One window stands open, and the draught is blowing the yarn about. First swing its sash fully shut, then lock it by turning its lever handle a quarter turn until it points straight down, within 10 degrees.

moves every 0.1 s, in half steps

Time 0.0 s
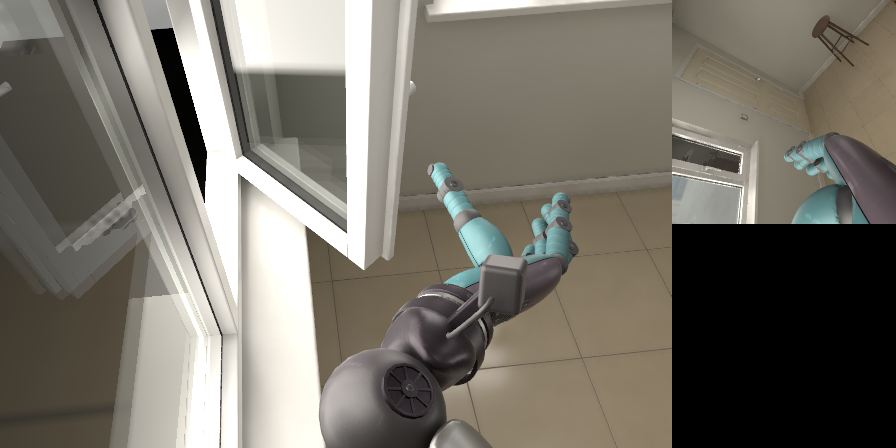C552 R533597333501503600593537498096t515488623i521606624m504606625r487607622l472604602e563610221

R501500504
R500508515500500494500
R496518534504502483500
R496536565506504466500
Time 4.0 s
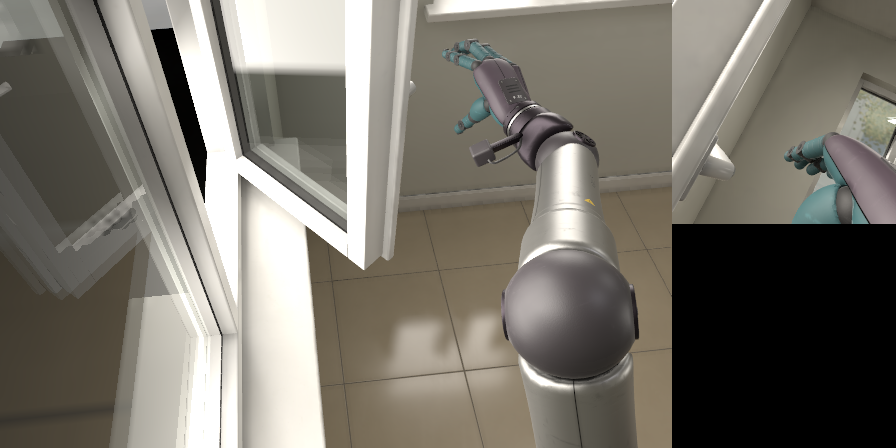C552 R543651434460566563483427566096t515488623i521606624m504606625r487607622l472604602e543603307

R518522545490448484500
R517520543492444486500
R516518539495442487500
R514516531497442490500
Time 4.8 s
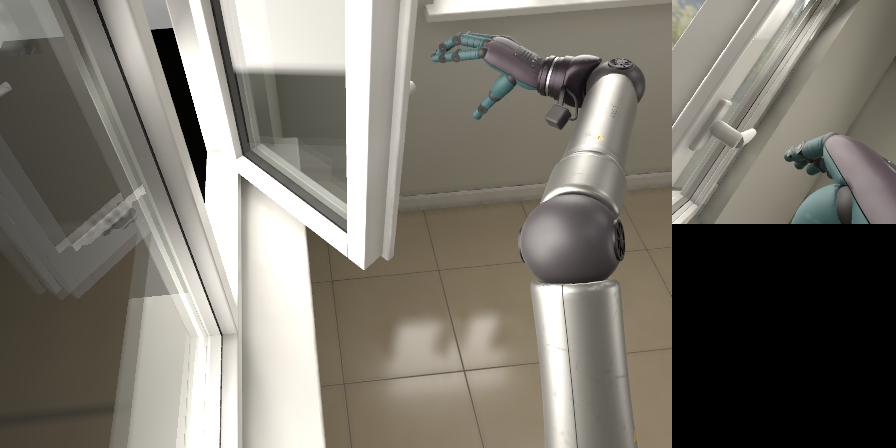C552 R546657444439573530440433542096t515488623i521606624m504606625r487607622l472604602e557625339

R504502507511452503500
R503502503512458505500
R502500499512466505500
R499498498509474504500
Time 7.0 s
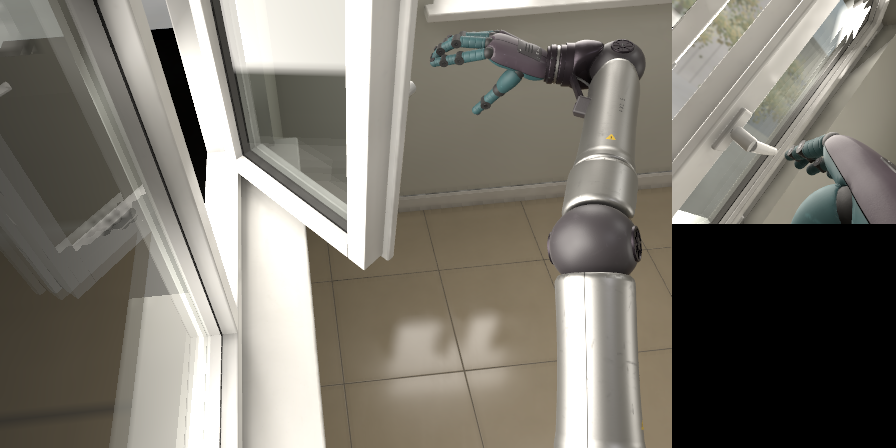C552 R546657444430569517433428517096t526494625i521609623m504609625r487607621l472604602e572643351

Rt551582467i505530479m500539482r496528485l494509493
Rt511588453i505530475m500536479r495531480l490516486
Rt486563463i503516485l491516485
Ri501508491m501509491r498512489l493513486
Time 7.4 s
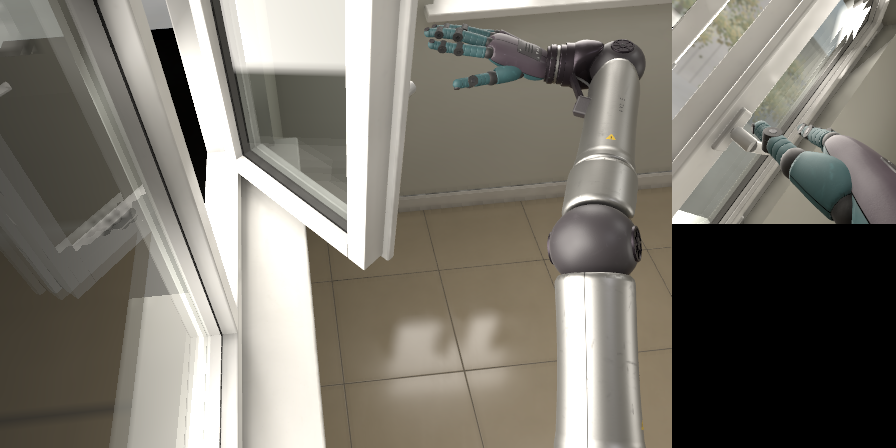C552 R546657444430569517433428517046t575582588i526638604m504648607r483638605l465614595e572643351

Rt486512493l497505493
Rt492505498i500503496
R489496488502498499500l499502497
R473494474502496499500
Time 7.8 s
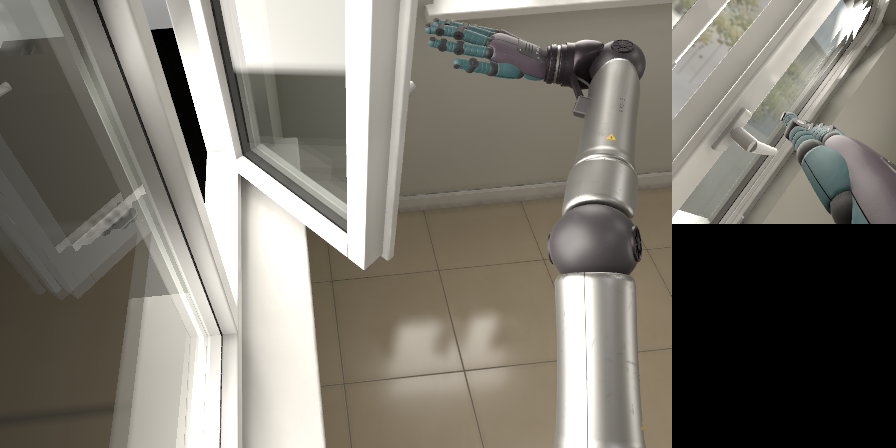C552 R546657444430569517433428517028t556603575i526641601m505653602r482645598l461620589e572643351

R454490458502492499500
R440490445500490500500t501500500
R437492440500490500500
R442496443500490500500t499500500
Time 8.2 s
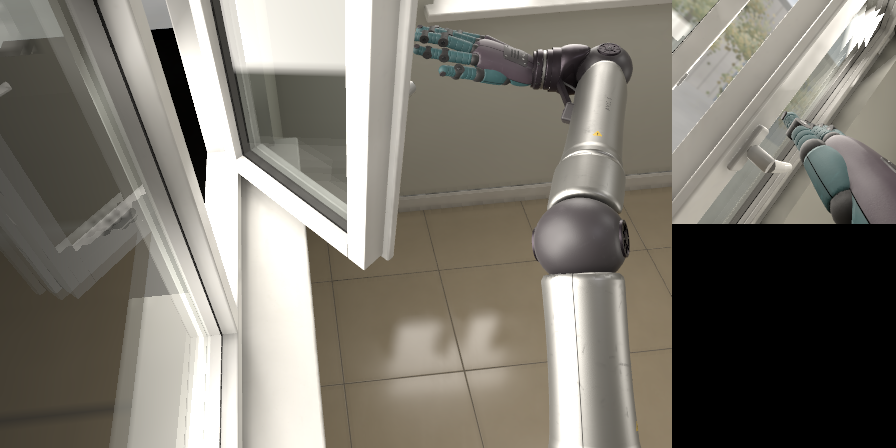C552 R538656437429569515432428514028t557603575i526641600m505653602r482645598l461620589e564635347

R447498446500490500500t497501500
R452498449500492500500
R447500448500492500500t496502500
R439500441500490500500t501500500
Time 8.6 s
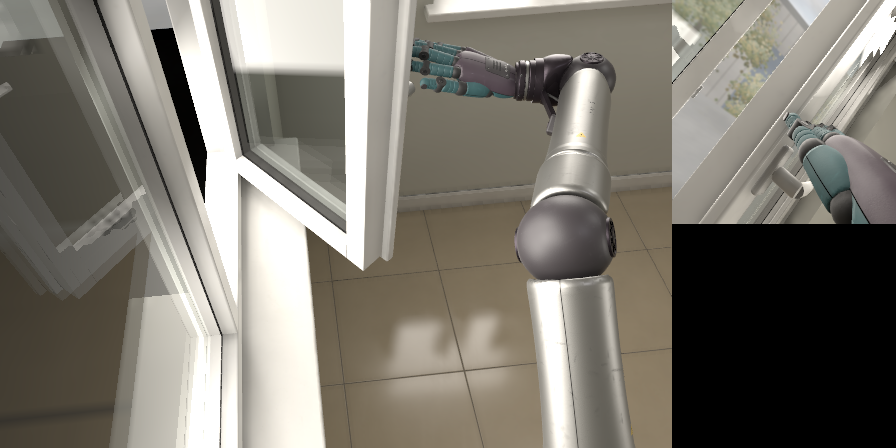C552 R531656430428569512432427511027t554604575i523641600m505653602r482645598l461620588e557629342

R422500431502486499500
R410500422501486498500i505503496
R402500418502484499500t502499500
R396500419502484499500t501500500i506503495
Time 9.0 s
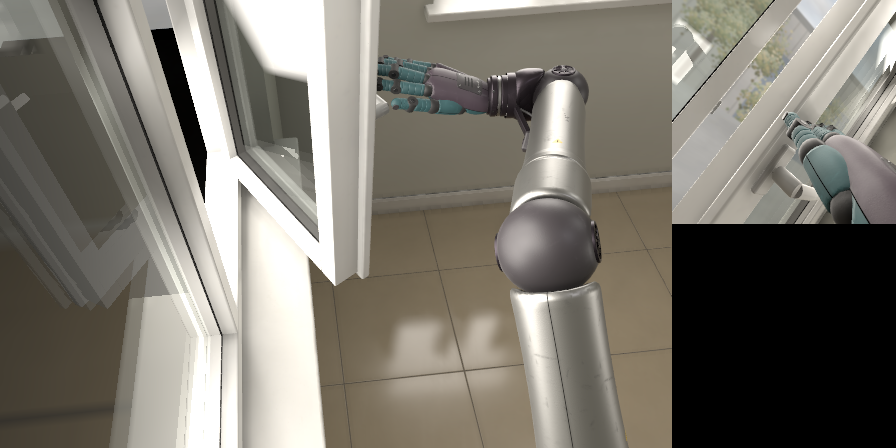C552 R518656419428569507432427507028t556604575i524641600m505653602r482645598l461620588e549622335

R393500422502484499500i506503495
R390502427500484500500t499500500i505503494
R392502433500484500500i504503494
R391502439500486500500i504502494
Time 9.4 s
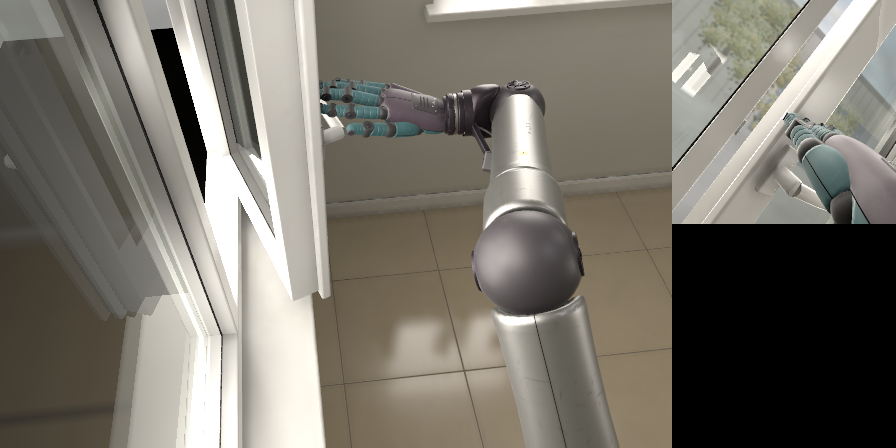C552 R501656407427568501432427501029t555604574i528643598m505653602r482645598l461621588e541617327

R396502449500486500500i503502494
R400502456500486500500i499501497
R408502464500488500500i497499502
R420500471502490499500i496498504m501500501
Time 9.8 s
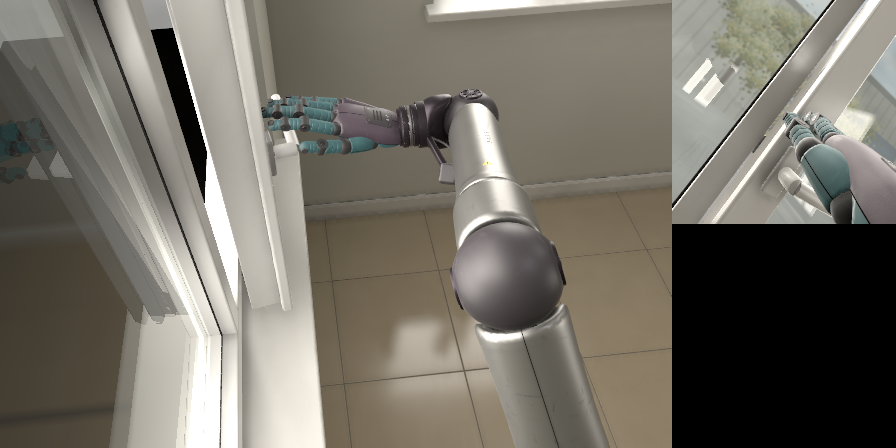C552 R485657400427568495432427496030t555604574i529645594m504653601r482645598l461621588e536616323

R432500476502492499500m501500501
R444498482i499500501
R453498485501494502500
R462498489m501500500
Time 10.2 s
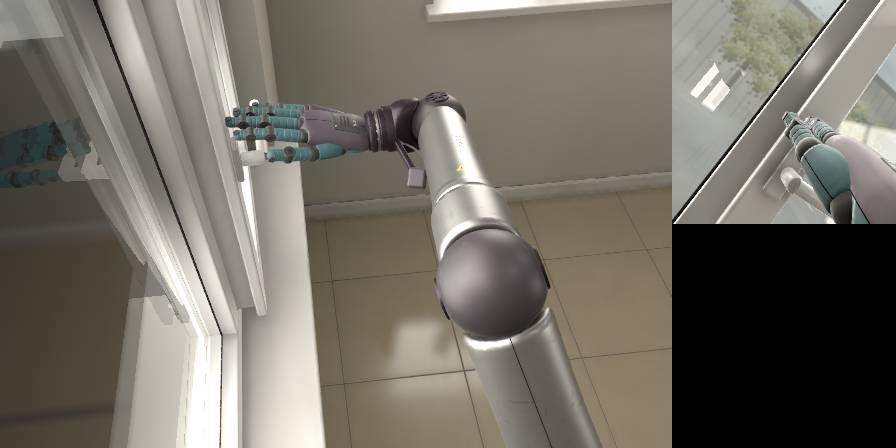C552 R475657397427568493432427493030t555604574i527644597m504654602r482645598l460621588e532617322

R468498490
R475498492m501501499
R480498493
R484500494m501500500
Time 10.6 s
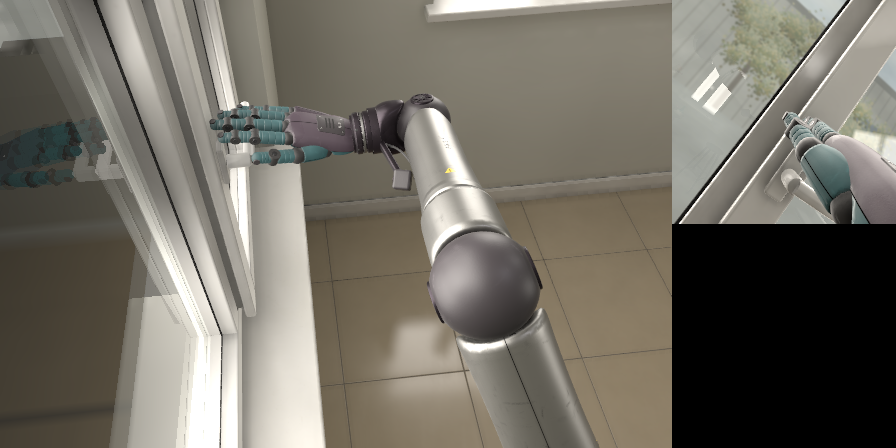C552 R470657396427568492433426493030t555604574i527644597m504654602r482645598l460621588e531617322

R484500494m501499501
R486500493
R486498493m501500500
R486498495
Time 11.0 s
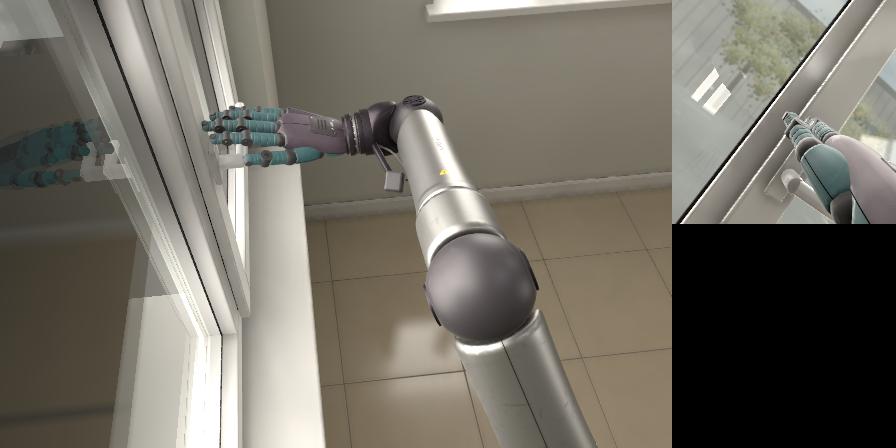C552 R467657395427567492433426493030t555604574i527644597m505654602r482645598l460621588e530617321

R486498495m500501498
hold
Rm499501498
R490500494m499501499
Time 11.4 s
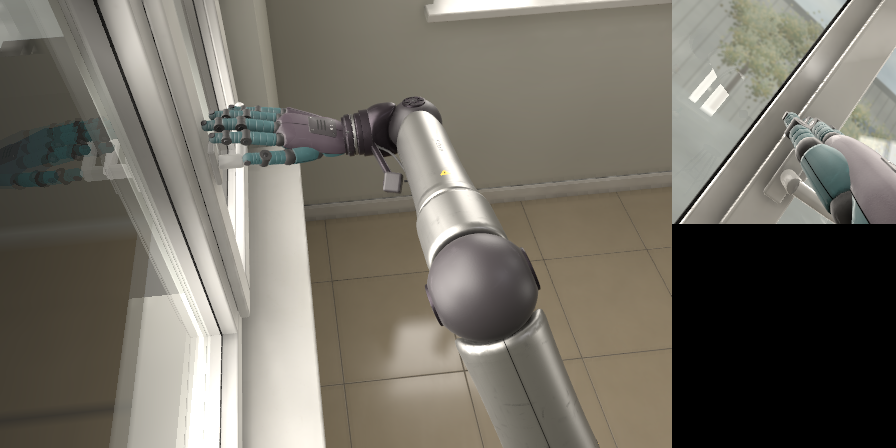C552 R467657395426566492434425493029t555604574i527644597m506653602r482645598l460621588e530618321

Rm499500500
Rl500502497
R494500500m498500499
R504502515m498500500
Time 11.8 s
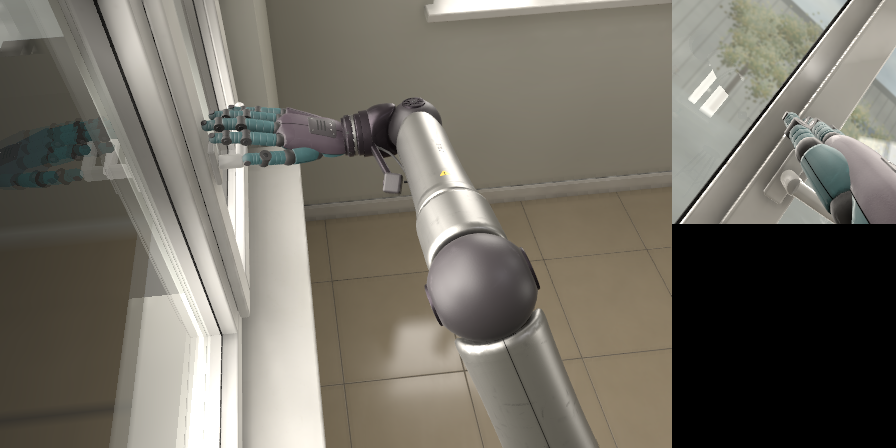C552 R467657395425566492434425493029t555604574i527644597m505653602r482645598l461621588e530618321

R514508538m498499501
R516518568m498499501
R513528592m499500500
R508540595m501501499
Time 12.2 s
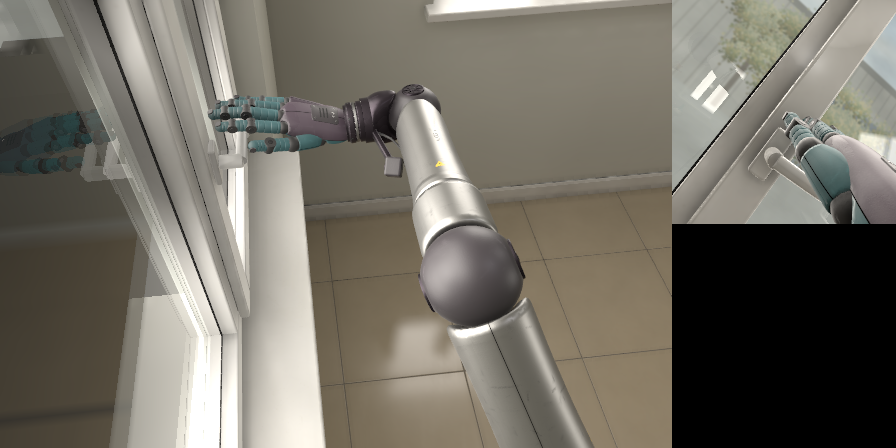C552 R468660406427568492433426492029t555604574i527644597m503653602r482645598l461621588e530624329

R501550584499500498500
R498556554496500499500
R496558526492500500500
R496554499484500500500
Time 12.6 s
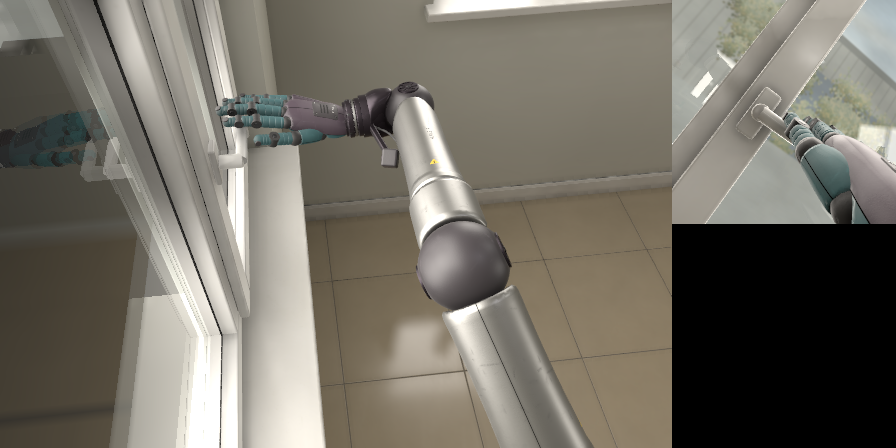C552 R468669415427568490432427494029t555604574i527644597m504653602r482645598l461622587e532636339

R496552485477502498500
R493550473466500494500
R491550465459500492500l501497504
R489552459452498490500r500494507l501499500
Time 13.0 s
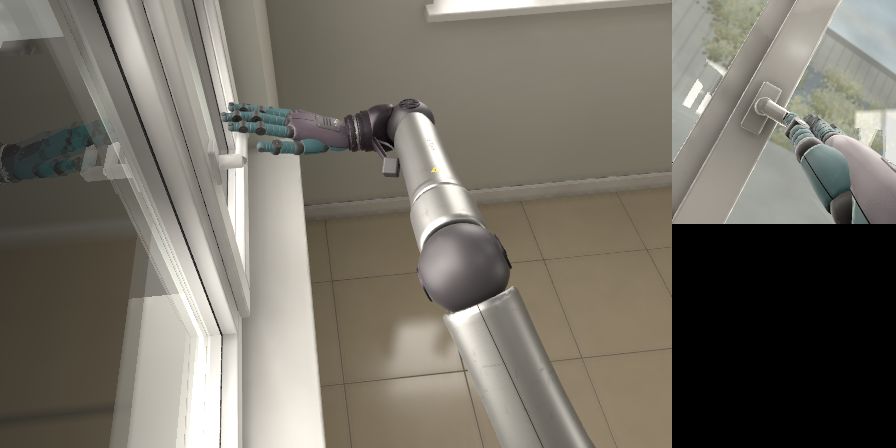C552 R468673412426564480433426507032t555604574i527647593m505656598r483651589l459623585e531637340

R490550453449498488500i500496504m500497505l501500500
R490546447445496487500l501500499
R492540444445496485500m499495507r499493508l501500499
R493534440445494485500m499494508r499493509l502500499
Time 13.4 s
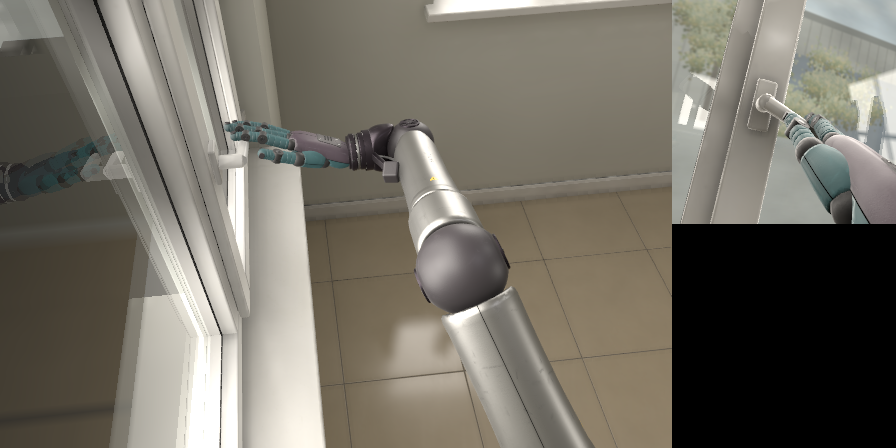C552 R469677406427557464433431527034t555604574i527647592m505659595r483650590l459623586e530636339

R492530438444494484500i499495506m499493509r499492510l502500498
R494526436445492485500m499493509r499492510l502500497
R493522434445492485500i499495507m499492510r498491511l502501496
R493516432445490485500m499491510r498490512l502501496
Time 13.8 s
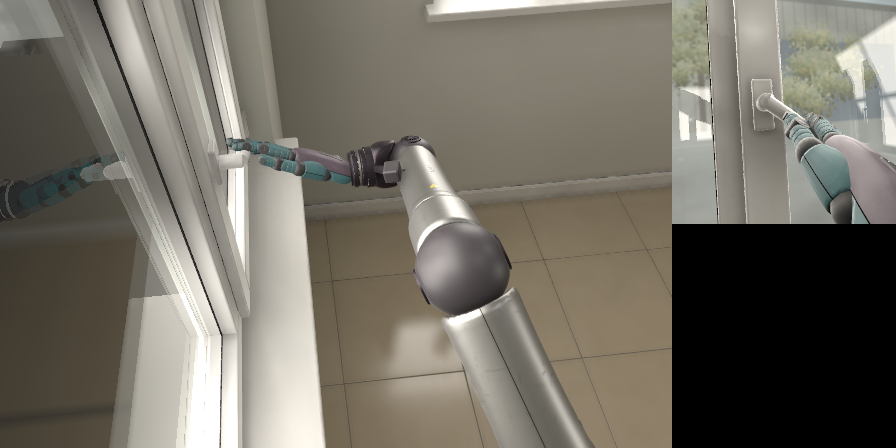C552 R469678398428547449431444545034t555604574i527647592m504658596r482649591l460623583e529633336

R493510432443490488500i499494508m499491511r498490512l501503495
R492506430443490488500i500492509m500489512r499490512l500502499
R492502430443490488500i500491510m500490511r500489512l499501500
R492498430445490487500i500491510m500489512r500488513l499498505
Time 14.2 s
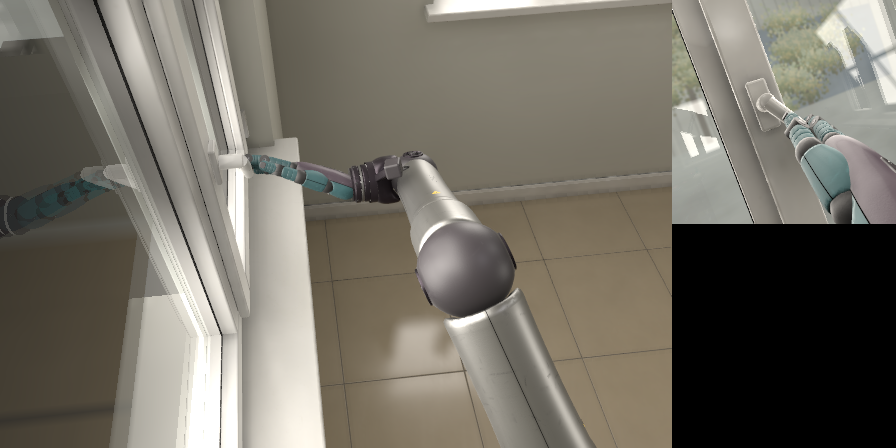C552 R470677391429532437429461559030t555604574i526645594m504654601r482647595l460625581e530629333

R492494430445488487500r500488513l500497505
R490488430446488489500i500492510r500488513
R490484430446488491500i500492510m501492508
R489482435450488492500i500491510
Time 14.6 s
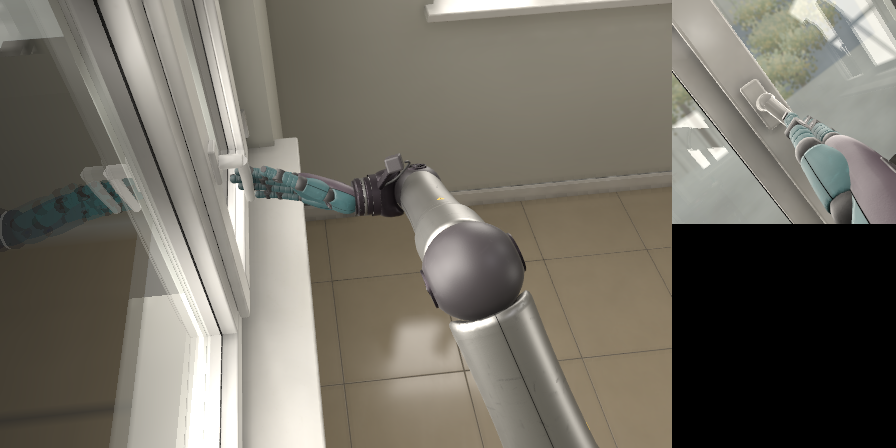C552 R471674384430515430429481568029t555604574i526645595m504651605r482643599l460623585e530624329

R488482439457488493500r501490510
R488482445463486493500i500489511m501495505
R487484452470486495500i500491509
R487486456477486498500m501496504
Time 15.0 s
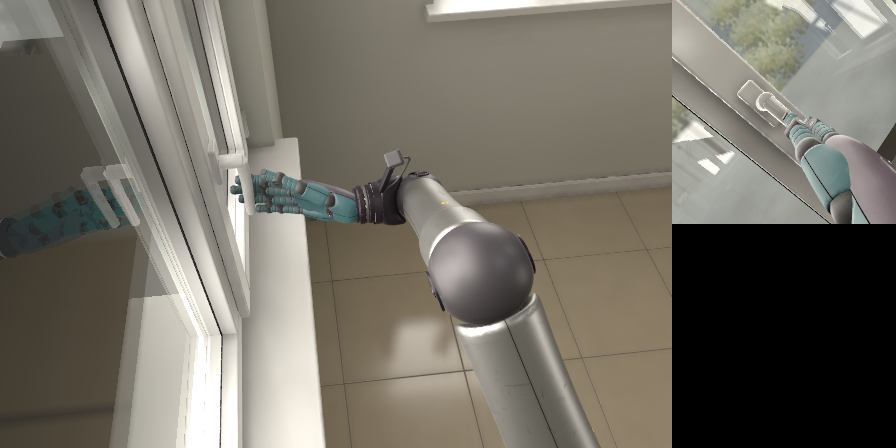C552 R471671380430503429429496570028t555604574i527643597m504650605r482643600l460623585e531621326

R488490460483486498500m500497503
R486492462r501491508
Rm500497503r501492508
Rm500497503
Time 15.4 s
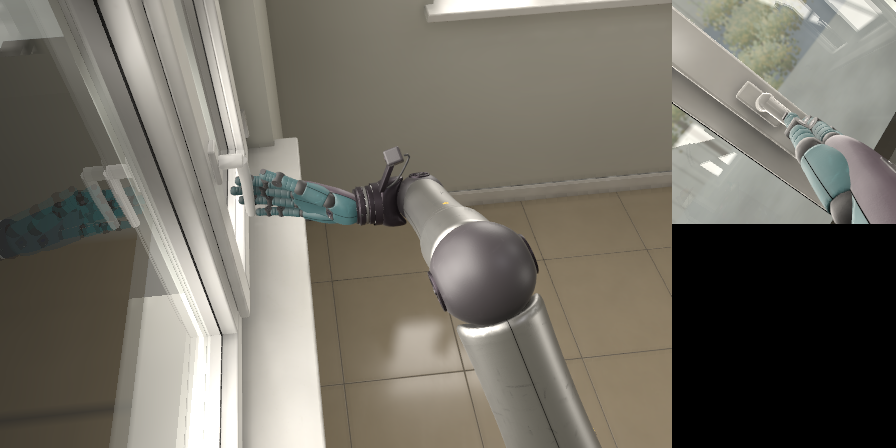C552 R471670380430501429429500570029t555604574i527644596m505652603r483645597l460623585e532619325

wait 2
R488498470r500490510
R490500486501486502500i500490511
R495502503504486501500l499500500
R509504520511488501500i500490511
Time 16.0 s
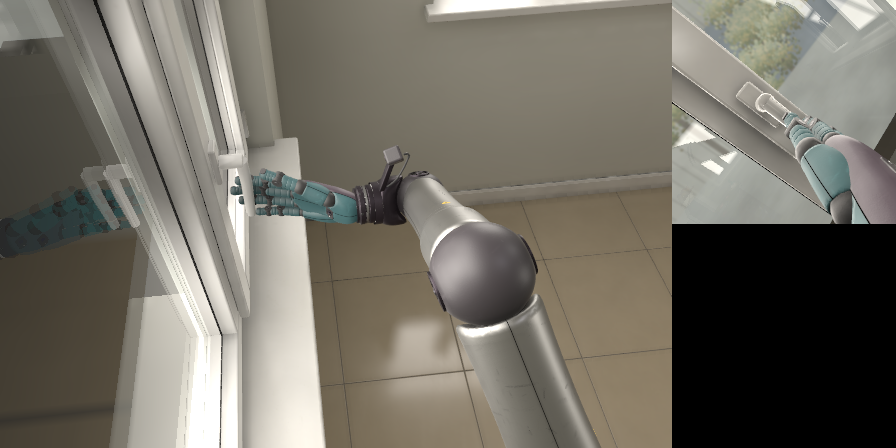C552 R471670380431501428428500569028t555604574i527643597m504651604r482643599l460623585e532620326

R529506534515488502500
R561506544519490503500i500491508m500502498
R596506550521494503500i500495504m500504496r501495505l501500500
R625504552523498502500m500504496r500505495
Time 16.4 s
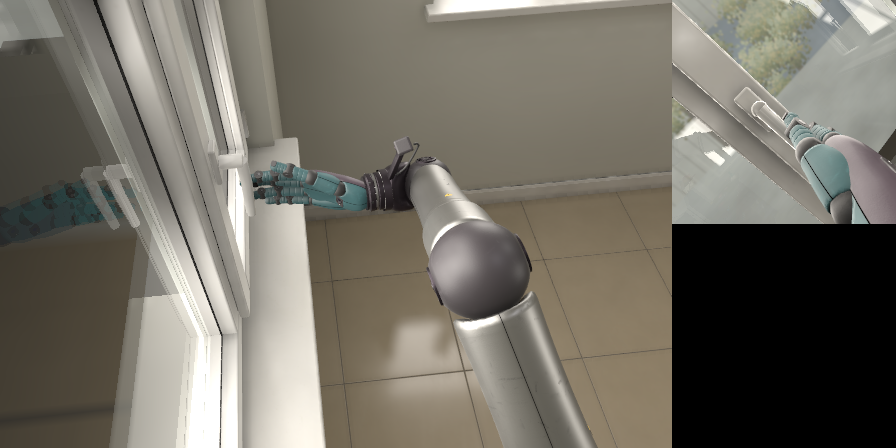C552 R478671386434507425425493566023t555604574i527634606m505651605r483636607l460623585e534626332

R638504547525498502500i500505495m500503497r500508493e571516544
R630502539523498502500i500508492r500508492e589508541
R615502530521498503500i500508492r500504495e595504533
R588500521517500504500r500503497e578502523
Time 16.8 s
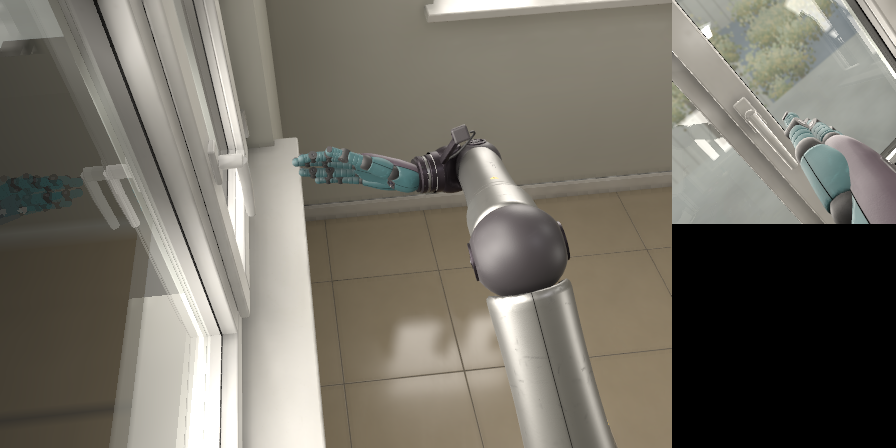C552 R499672393434516426425484564029t555604574i527641599m504653602r483642601l460623585e546627339

R563500511r500503496e555502515
R534500504506500500500e533500508
Rr500502497
hold
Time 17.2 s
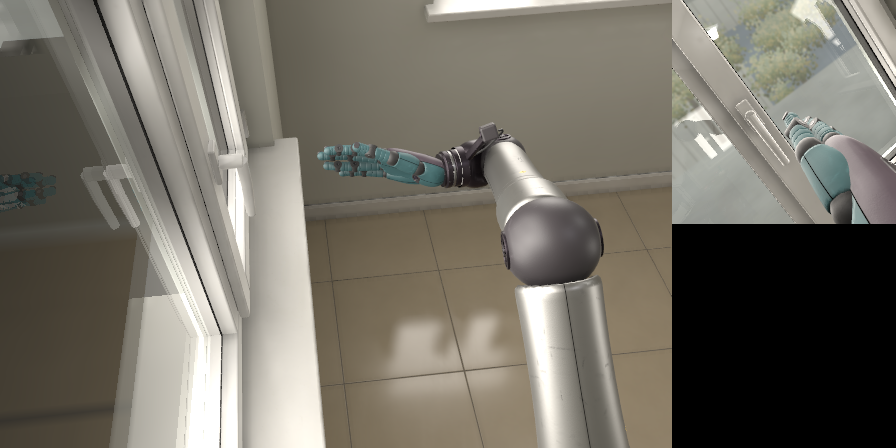C552 R507672395434519427425480563029t555604574i527643597m504653602r483642601l460623585e553627341

Rr499503497
hold
Rr499503497
Rr500502497
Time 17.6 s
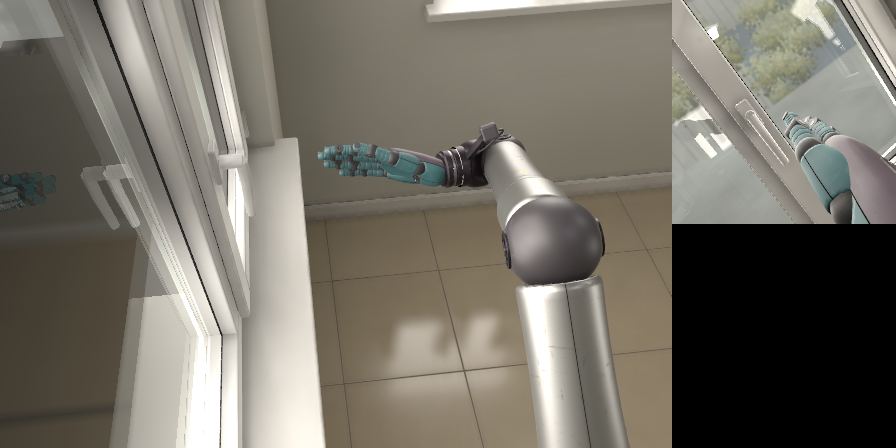C552 R507673395434519427425480563029t555604574i527643597m504653602r482645598l460623585e553627341

R501498496
hold
Rr500501498
R501498498
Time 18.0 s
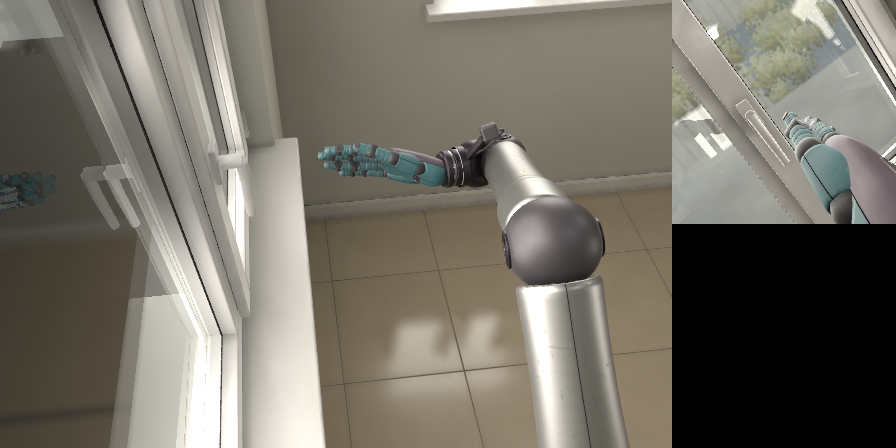C552 R507672395434519427425480563029t555604574i527643597m504653602r482643600l460623585e553627340

hold
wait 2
Rr500503497
hold
Rr500503496
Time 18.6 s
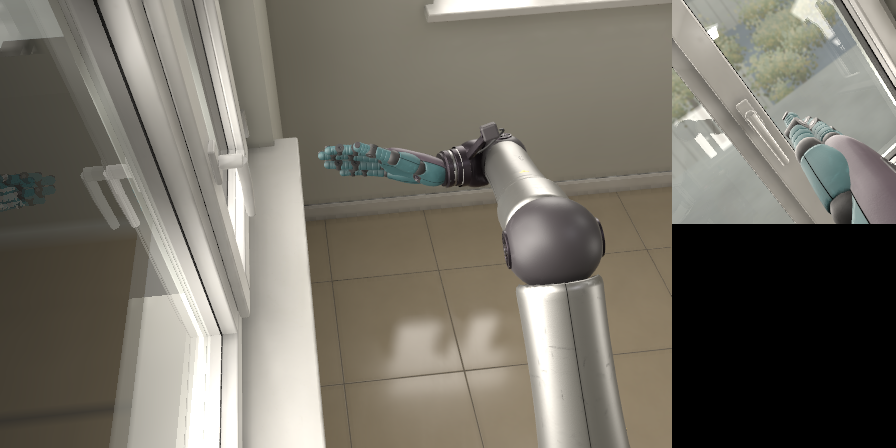C552 R507672395434519427425480563029t555604574i527643597m504653602r483644599l460623585e553627341

Rr500502497
Rr500501499
Rr500499500
hold
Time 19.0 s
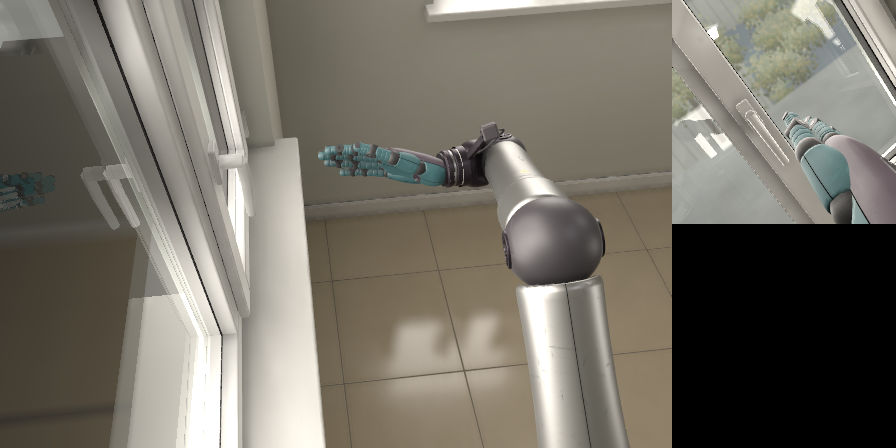C552 R507672395434519427425480563029t555604574i527643597m504653602r482646597l460623585e553627341

Rr500499501
hold
hold
hold
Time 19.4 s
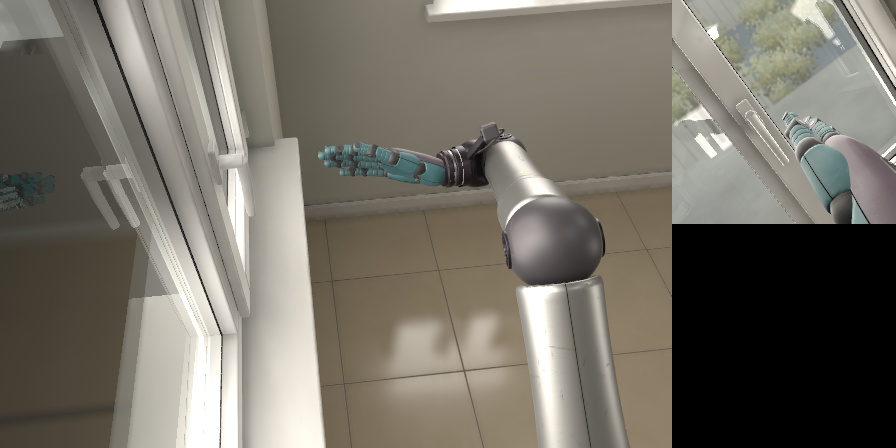C552 R507672395434519427425480563029t555604574i527643597m504653602r483645597l460623585e553627341

done
